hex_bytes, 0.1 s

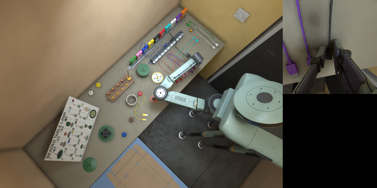R 466 1413 609, 22 93 28, 57 -36 74, 16. Base. Camera 1440, 1 97 23, 100 -1 0

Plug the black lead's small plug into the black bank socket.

8017EE812800800800DDF800800800
